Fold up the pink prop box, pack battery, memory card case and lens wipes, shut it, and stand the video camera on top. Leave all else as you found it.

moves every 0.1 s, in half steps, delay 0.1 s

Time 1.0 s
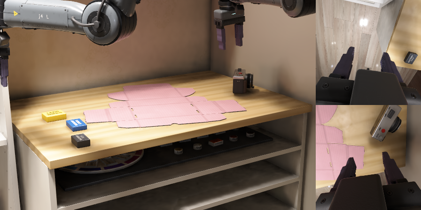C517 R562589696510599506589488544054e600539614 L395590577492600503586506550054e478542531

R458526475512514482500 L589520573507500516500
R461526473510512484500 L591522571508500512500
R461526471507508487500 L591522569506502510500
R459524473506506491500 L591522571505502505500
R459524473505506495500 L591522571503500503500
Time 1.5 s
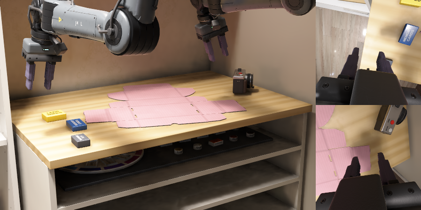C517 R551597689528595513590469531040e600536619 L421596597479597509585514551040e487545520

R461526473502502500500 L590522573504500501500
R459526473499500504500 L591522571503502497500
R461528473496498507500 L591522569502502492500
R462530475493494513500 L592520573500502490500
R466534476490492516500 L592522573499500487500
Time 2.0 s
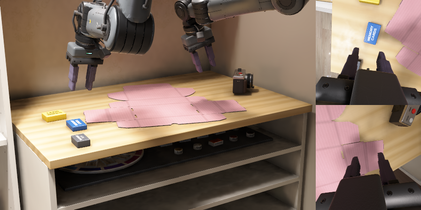C517 R539604681528595514590469529040e592536617 L446602616480597511586512550040e486545524

R468538477490490518500 L591522571500500484500
R472542479487488522500 L591524571498502481500
R477546485486488526500 L589530569498502479500
R482548490485486530500 L580548563499500477500
R488550491483486529500 L567566551497500477500
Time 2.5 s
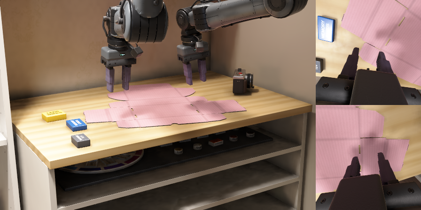C517 R531615675509600505591490541040e586538609 L472609636495599510587499550040e495542543

R493544494486488526500 L542572532496500479500
R496532499489490520500 L517564514498500483500
R498518498494494511500 L506540501
L500512498500500498500
hold
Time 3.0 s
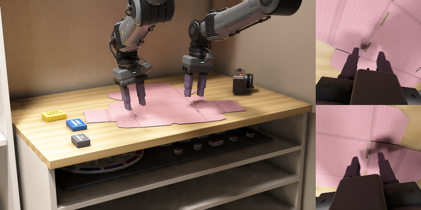C517 R529625674488599493586514550040e582537608 L482625644512599507586486550040e497535560

hold
R500500500
R498500498 L498500498 B501499500
R495500493 L495500493 B502496500
R492500488 L492500488 B503494500
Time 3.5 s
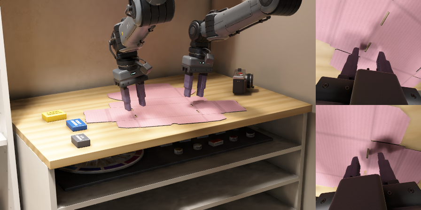C517 R529625674488599493586514550040e582537608 L482625644512599507586486550040e497536559

R493500484 L491502484 B505492500
R488500479 L488502479 B506490500
R486498479 L486500479 B506488500
R487500477 L487500477 B507488500
R487500475 L487500475 B507488501
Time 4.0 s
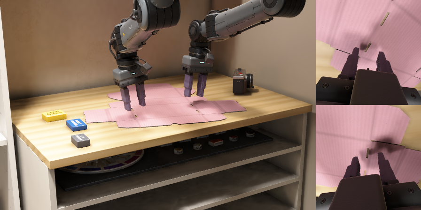C517 R529625674488599493586514550040e585539609 L482625644512599507586486550040e501538559

R484500478 L485500476 B507488501
R486500479 L486500479 B506488500
R490500481 L490500479 B506490500
R491500484 L491500484 B505492500
R491500486 L490500488 B504493500
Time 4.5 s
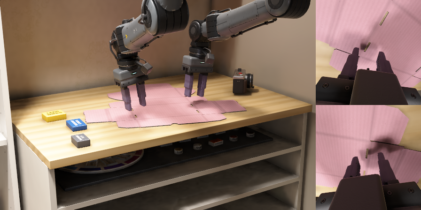C517 R529625674488599493586514550040e589540611 L482625644512599507585486550040e505541560

R494500490 L496500491 B502495500
hold
hold
hold
hold
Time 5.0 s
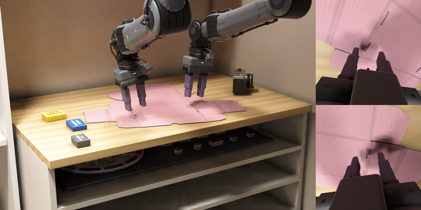C517 R529625674488599493586514550040e590540612 L482625644512599507585486550040e506541560

hold
L500500500
hold
hold
R498514498 L498514500
R497528497 L494528499
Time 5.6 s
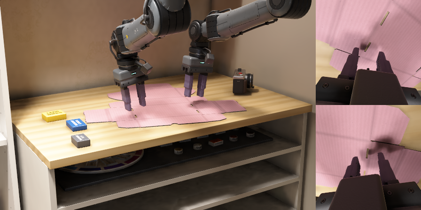C517 R529626674488599493586514550040e590540612 L482626644512599507585486550040e506541560

R497528497 L494528499
R498520500 L498522500
R500516500 L502516500
R502514500 L500512500
R500508500 L500508500
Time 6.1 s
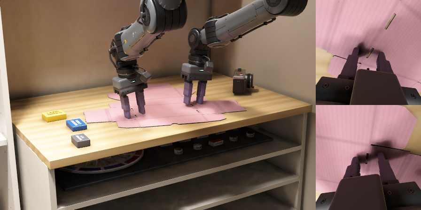C517 R529632673488599493586514550040e588539615 L481632644512599507585486550040e504540563

hold
hold
R507506497 L511506488
R514506493 L524506477
R521506488 L540508460
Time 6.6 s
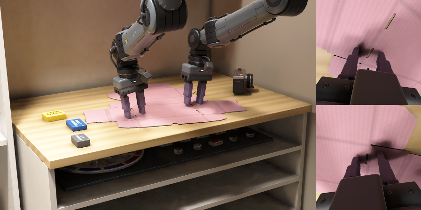C517 R529632674489599493586513550040e588539615 L482632643511599507586487550040e505541562

R527508481 L548508451
R526508477 L549508445
R522508474 L549508445
R519508471 L545508444
R515508470 L543508444
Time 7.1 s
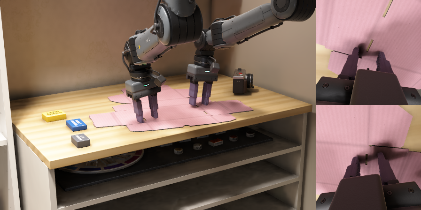C517 R533632670488599494586513550040e592541609 L493632632511599508586487550040e513545548

R513508468 L542508442
R509508467 L539508443
R506508471 L532508450
R504508474 L525508460
R504508480 L516508473
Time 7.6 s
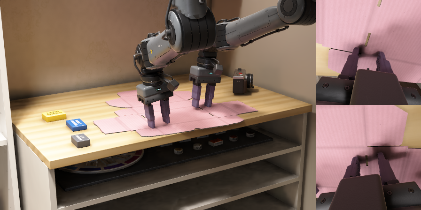C517 R535632665488599494586513550041e596543603 L501632620511599508586487550040e519546534

hold
hold
L506508491
R502508492 L508508490
R501508496 L515508487
R498506502 L524508485
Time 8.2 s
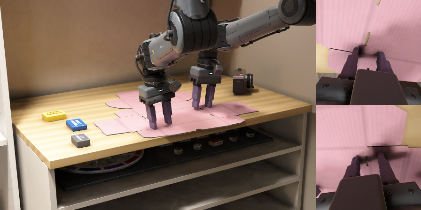C517 R535632663489599494586513550041e596544602 L502632618511599508586487550041e520546532

R495506505 L530508484
R494506509 L532508486
R497498505 L523500491
R501490506 L507492497
R507484541 L467484528
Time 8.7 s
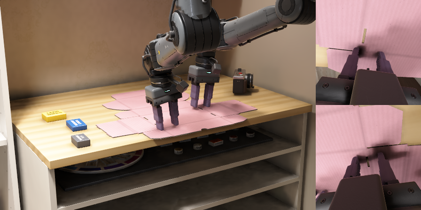C517 R534631665489599493586513550040e595543605 L507632616511599507586487550040e521546529

R513480581 L425480559
R514490595 L408482576
R516504577 L410490572
R510508539 L412500565
L412504567
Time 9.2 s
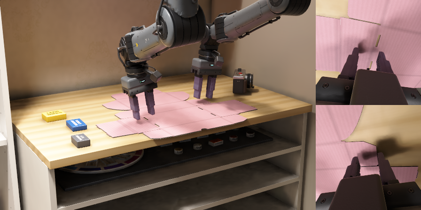C517 R538630684488599493586514550040e591539618 L487628632512599507585486550040e514546546

R500502502 L417508562
L429510552
L459506530
R500500498
hold
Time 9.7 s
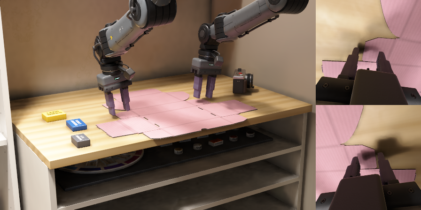C517 R538630685488599493586514550040e591538620 L469629645512599507586486550040e498538567

hold
hold
R500500502e508500508
Re519500516
Re520498521
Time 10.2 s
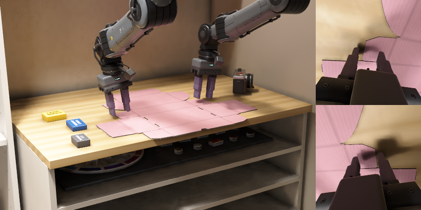C517 R538630684488599493586514550040e592538621 L470630645512599507585486550040e498538566

Re519496525
Re517494526
Re515492526
R505500495500502502500
R508500490500504502500
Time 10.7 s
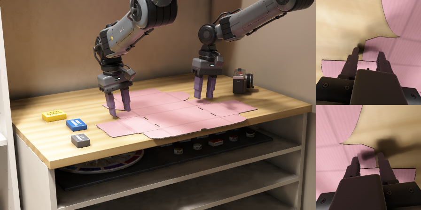C517 R538630685488599493586513549040e597537627 L470630645512599507585486550040e498538566

R505510487 L504510501500502500500
R495520493 L511520505500504500500
R487514495 L514514509500504500500
R485506493 L516506510
R487502493 L513502505
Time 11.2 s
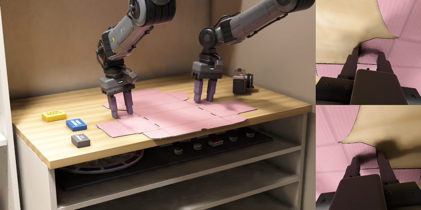C517 R538632682488599493587514548041e597537626 L472632646512599507587486548040e498537568

hold
R493496494 L508496502
R493488494 L508488502
R493482496 L509482504
R491478496 L509480504
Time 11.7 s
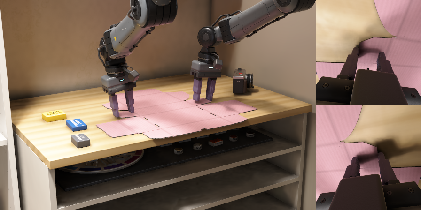C517 R537631682489599494587513548042e597538626 L472631646511599506587487548042e498537568

R489478494 L511478505
R487478493 L513478507
R497488497497500505500 L504490501503500495500
R509504504494500511500 L489504494506500489500
R517522508493500515500e506494518 L484520488507500485500
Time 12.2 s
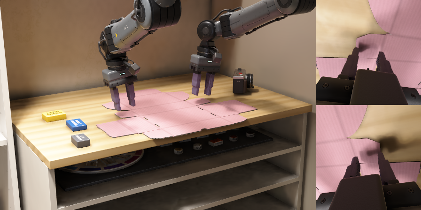C517 R536626681486599492586516548040e597539623 L473626647514599508586484548040e501539566

R509530506493500515500 L489530495508500483500
R500520502493500513500 L502524502507500487500
R489506495 L507504506506500493500
R488488491496500509500 L513488505504500493500
R486472491493500515500 L515472507507500487500
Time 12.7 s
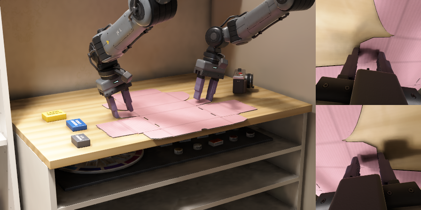C517 R537631682476596487584527546042e597537627 L472631646525596514584472547042e498537569

R478464489490500518500 L524464513510502482500
R471462483489498520500 L531464515511502480500
R460468475493498515500 L543468520507502485500
R460474475495500505500 L543472520503500495500
R459480474 L542480522
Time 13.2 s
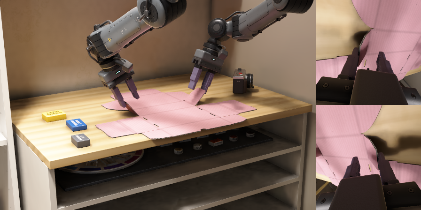C517 R531622678464591480580541544041e595538624 L479621650537591520580458544041e503537570

R460486477e488500491 L540486523e512500503
R460496477 L540494523e500498502
R458504478 L538504521e497498505
R460514479 L536514520e496496509
R467522481 L533522519
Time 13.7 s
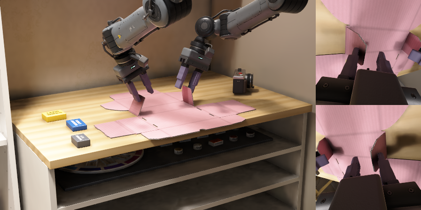C517 R519620672463591479579542544041e591537622 L490620656536591520580458544040e507537570

R475528484 L529528517
R478532489 L522532511
R485530493 L515530507
R495524497 L507524504
R498516498 L504514501
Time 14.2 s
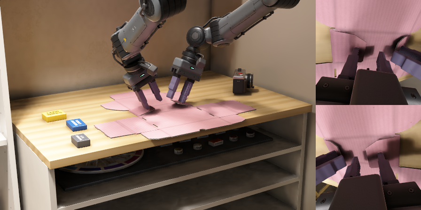C517 R513628669463591479579542544040e587534625 L496628659537591520579458544040e504534575

R502504500
R506482501 L497484497
R513456507 L489456494
R530444515503500497500 L473444484500500502500
R542444524506500491500 L458446476496500507500e506516471
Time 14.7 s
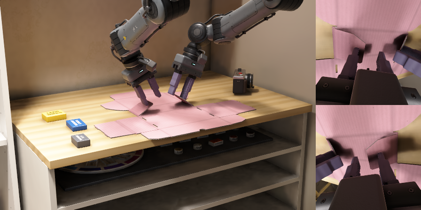C517 R516622670464591480580542544040e588536623 L494622658536591520580458544040e506535573

R546454524507500485500 L453456473490500516500
R540464521511502480500 L458464476487500522500
R536476496509522486500 L490476469489508520500
R532484464504548499500 L527488459492516517540
R539490435503570507500 L557510455494524517540
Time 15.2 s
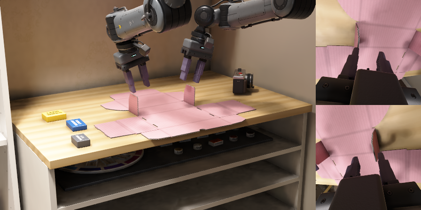C517 R526612673473596491589528536040e594541614 L486612651521597512587476543040e507540565

R543486427504582509500 L571526466494528519540
R541486425506584511500 L566548488494530519540
R540490423506580511500 L550570505494530519540
R534498419506574511500 L527572506494524517530
R531504417506568511500 L507560504495520513500
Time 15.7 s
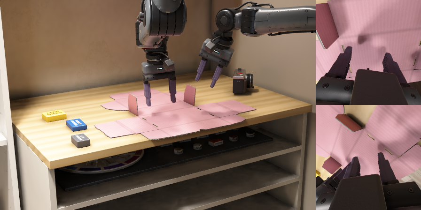C517 R538609652468593518587537468040e618547583 L503625646505600502598495519076e505542559

R531510415506560511500 L498536500498512508500
R531516417506554511500 L498512502
R530522419506548510500
R527528422504544509500 L500500500500500500500
R522544437502536509500e495486450
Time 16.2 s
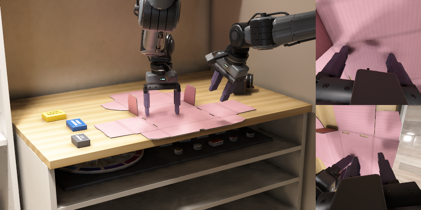C517 R546613629473588538556547431040e636542571 L503631646500600500599500512084e502540564

R517564452503524505500e490492469
R509566475503512503500e486498489
R504558491e487502501
R502536498
R500512498498500500500
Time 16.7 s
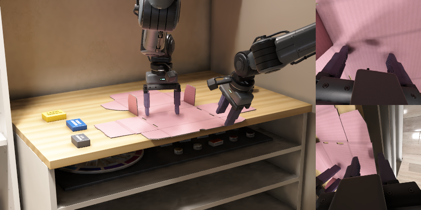C517 R549628620476586544542550425040e633540564 L503631646500600500599500512084e502539564

hold
hold
R496500499 L496500499
R492502498 L492500498500502500500
R490512500 L493506496
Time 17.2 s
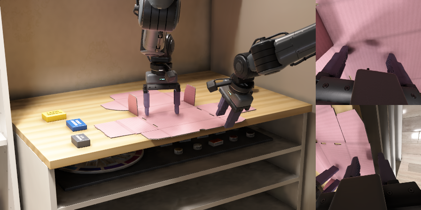C517 R548629620476587544542550424040e632541564 L502631646500600500599500512084e502540564

R493522505 L497512497
R495524513500502500500 L501514496
R492520517 L501510494
R490508518 L502514492
R493496515 L502516490
